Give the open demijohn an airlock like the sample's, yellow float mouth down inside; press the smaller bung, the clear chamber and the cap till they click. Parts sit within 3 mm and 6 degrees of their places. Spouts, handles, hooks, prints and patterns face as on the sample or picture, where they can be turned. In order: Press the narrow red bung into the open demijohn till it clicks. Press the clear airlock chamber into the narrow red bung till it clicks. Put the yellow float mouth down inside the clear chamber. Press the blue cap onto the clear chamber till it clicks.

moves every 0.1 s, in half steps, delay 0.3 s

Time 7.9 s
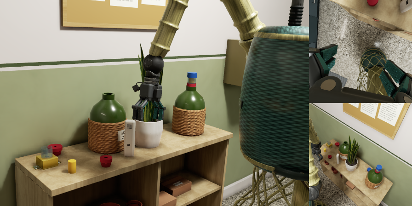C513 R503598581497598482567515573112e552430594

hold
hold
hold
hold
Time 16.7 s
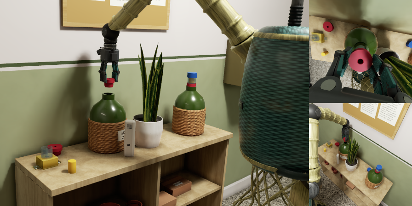C513 R450573668500600500581500559053e529445609

R501520498
R502520501
R502514501
hold
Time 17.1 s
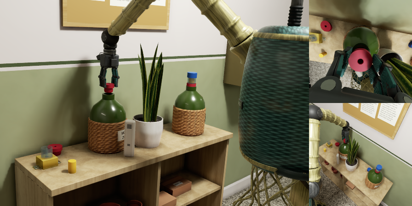C513 R450579668500600500581500559053e527448610

hold
hold
hold
R500506500
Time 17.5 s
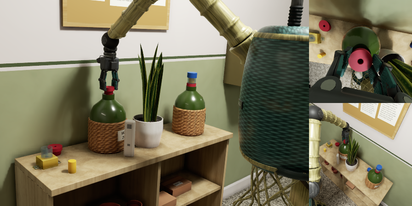C513 R450582668500600500581500559053e526449611

R500516500
R498522499
R499530497
R501540498
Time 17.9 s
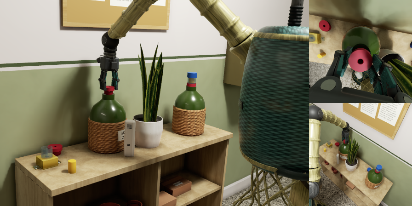C513 R450583668500600500581500559053e526449611

R498540499
R498550499
R496556499
R496548499
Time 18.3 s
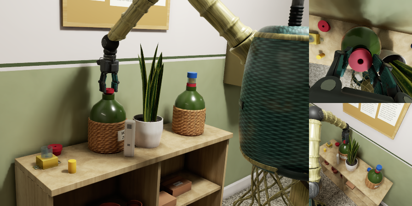C513 R450585668499600501581500559053e524451612

R495504502500500500500
hold
hold
hold
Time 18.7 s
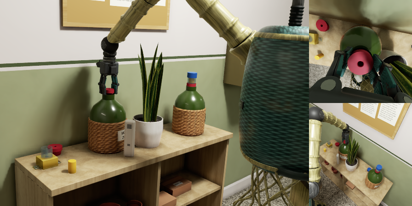C513 R450588668500600501581499559053e523452612

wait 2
R498504499
R498502499
R500502500501500503513
hold
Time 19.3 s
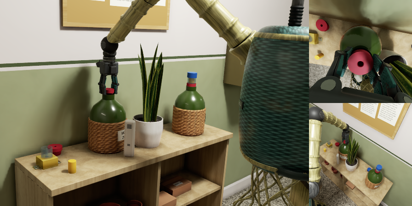C513 R450588668501600500581499559053e523452612

hold
hold
R501496498
R501488498
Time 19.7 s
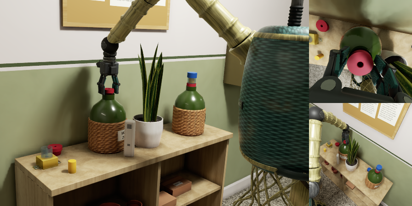C513 R450588669500600501581500559066e523452612

R501482498499500502500
R501486498
hold
hold
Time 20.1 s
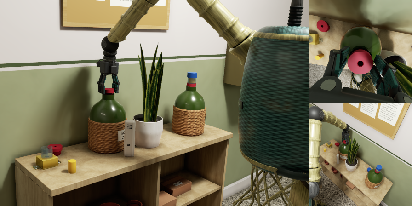C513 R450587668499600501581500559066e524451612

hold
hold
hold
R502500501
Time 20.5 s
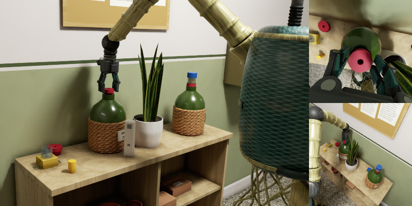C513 R450585668499600500581501559066e525450612

hold
hold
R500498500
hold
R500496500
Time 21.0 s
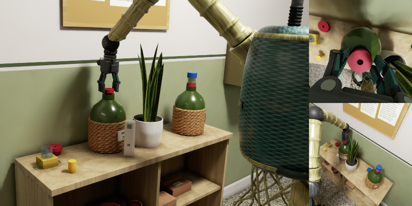C513 R450586669499600500581501559066e525450613

R501488498
R501478498
R501472498499500497500
R501476498
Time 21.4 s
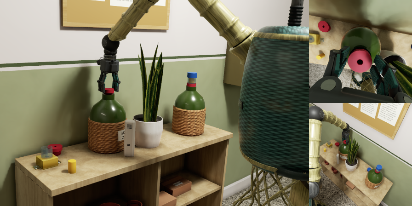C513 R450585669499600500581501559066e525450613

R501486498
hold
hold
R500500500500500500460
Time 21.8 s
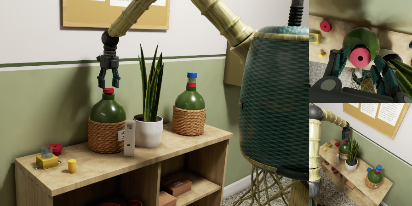C513 R450580668500600500581500559066e527448612

R500500500500500500460
R501500498500500500460
R501500498500500500465
hold
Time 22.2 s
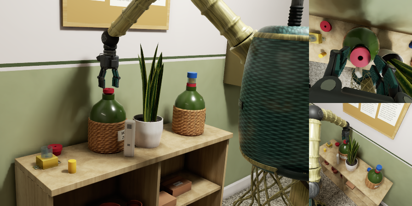C513 R450580668500600500581500559058e527448611

hold
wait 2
R500508500
R500516500
R500524500
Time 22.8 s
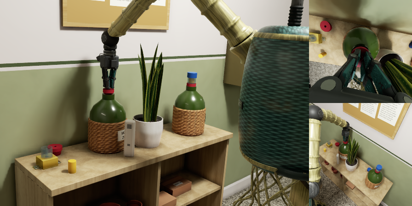C513 R450580668500600500581500559013e527448611

R497530501
R496542501
R495550502
R495548502
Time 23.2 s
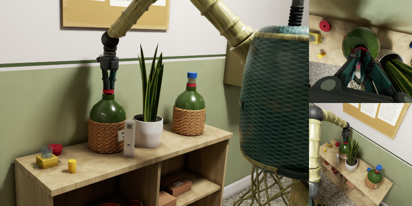C513 R450581668500600500581500559013e526449612

hold
R496536501
hold
R496538501
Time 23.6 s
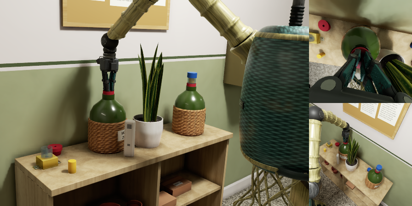C513 R450583668501600500581499559012e524450613

R495546502
R495554502
R495556502
hold
hold
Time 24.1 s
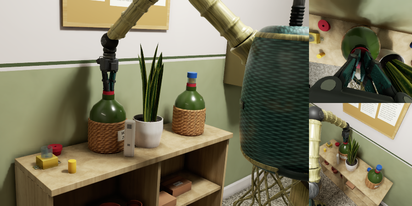C513 R450583668501600500581499559012e524451613

R492508505500500500500
hold
hold
hold
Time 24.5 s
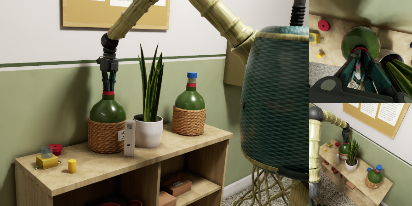C513 R450583668501600500581499559012e524451613

R500508500500500500500
R500504500
R500494500
R500484500
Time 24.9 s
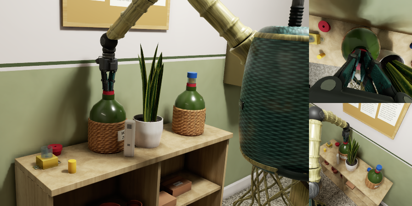C513 R449583669501600500581499559013e524451613

R500476500
R501478498500500500540
R501490498500500500540
R501498498500500500540
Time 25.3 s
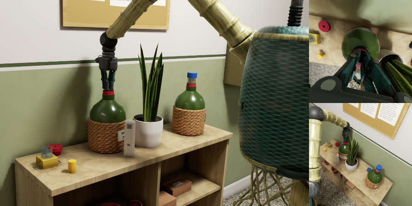C513 R449582669501600500581499559013e525450613

R500502500500500500539
hold
hold
hold
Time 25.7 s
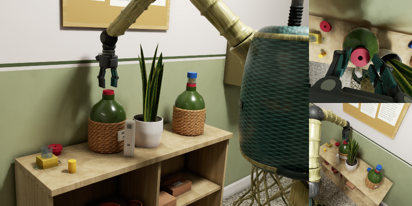C513 R449579669501600500581499559059e526449612

hold
hold
hold
R495492492
R486486480
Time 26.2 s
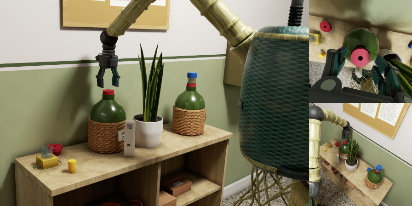C513 R449580669501600500581499559072e526449612

R471480464
R455482447501500503500
R441496436
R433514428500500500497
R431530428
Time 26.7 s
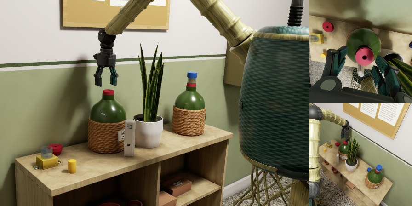C513 R446577665501600500581499559072e526449609

R431542426
R439550429
R443556430e460556464
R444560433e461558467
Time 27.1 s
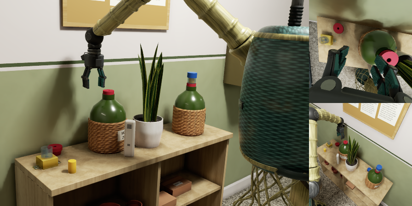C513 R432579651501600500581499559069e520455601

R442560432e464560470
R444560433e465564472
R444560433
R444560431
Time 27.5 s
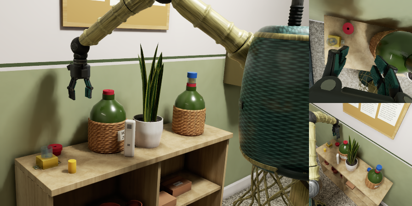C513 R419591636501600500581499559069e511468594

R444560433499500502497
R444562433
R445562435
R453570442
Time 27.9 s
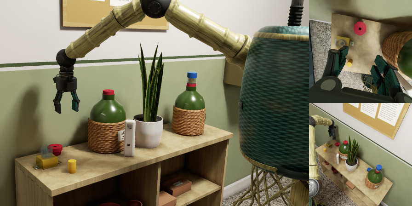C513 R407604622501600500581499559069e503482588

R460580451
R474582467
R485576484
R493556495
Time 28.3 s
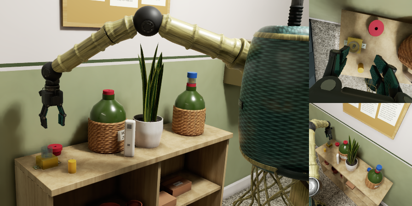C513 R395618608501600500581499559066e497500584

R498534499
R500514500
hold
hold
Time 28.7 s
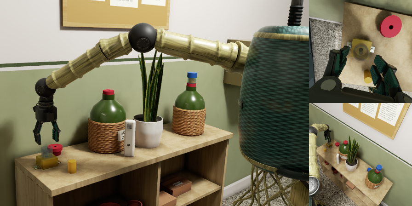C513 R391634603501600500581499559066e493515584

hold
hold
R499514504
R497528508
R497540508
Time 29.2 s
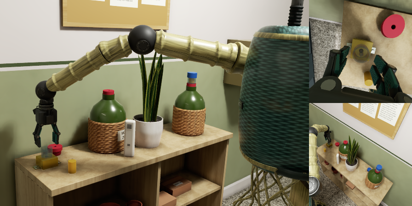C513 R391636603500600500581500559066e493516585

R499544504
R500540500
R503532499
R501516498
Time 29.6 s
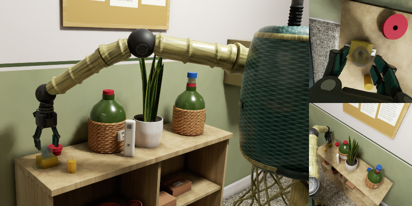C513 R391641604501600500581500559066e492521586

hold
hold
R500498500500500500473
hold
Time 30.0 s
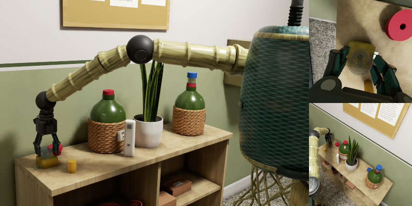C513 R391648604501600500581500559066e492526587

hold
hold
hold
hold
hold
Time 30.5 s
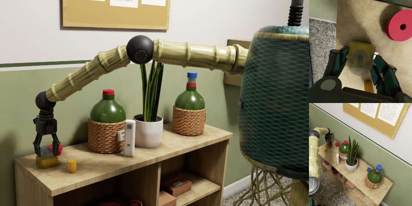C513 R391647604500600500581500559062e492526587

hold
R501488498
R501474498e505482487
R500458500e507470488
R502446501
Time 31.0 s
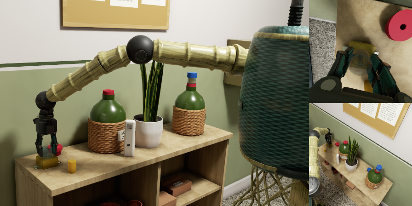C513 R391647604500600500581500559048e492526587

R503426503
R508416507
R521410523
R537412539
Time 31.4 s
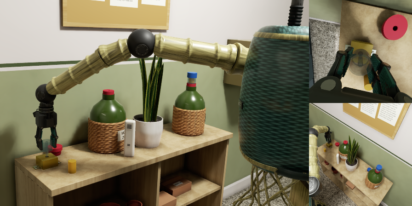C513 R391638604500600500581500559048e493520585

R547414551
R551418557
R553420560
R553422558
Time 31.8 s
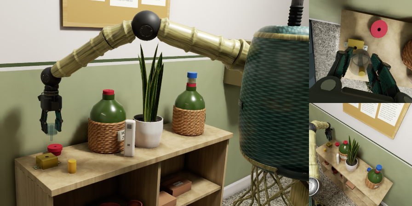C513 R396619610500600500581500559048e496502585

R555422559e536422511
R556422561
R558424564
R559426564
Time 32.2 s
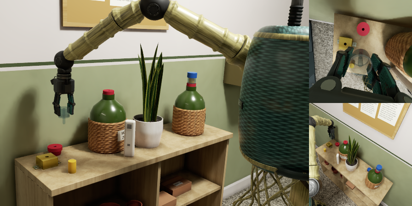C513 R407602622500600500581500559048e503482589

R559430564
R559430564
R561432565
R563432566
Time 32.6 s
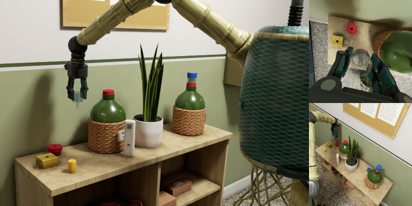C513 R420586636500600500581500559048e512466593

R563434566
R563436566e546450521
R563448566e543458522
R561464567e537466528
